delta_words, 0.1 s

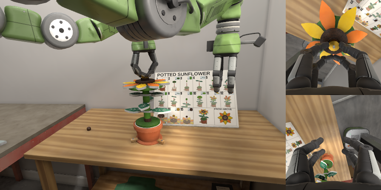R 239 123 506, 0 100 0, -48 0 -88, 49, tips 18 -33 147, 18 32 147, -18 32 146, -18 -32 147. L 3 100 699, 0 100 0, 97 0 22, 22, tips 19 20 147, 18 -17 146, -18 -5 142, -18 6 141. Base. Camera 402, -2 26 97, 100 7 0

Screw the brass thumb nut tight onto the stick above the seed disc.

R near 1t500500500i500501500m500500500r500500500 L right 1 near 3 tipaway 0 close 15t500482492i500523490m500513493r500487493 B500500500
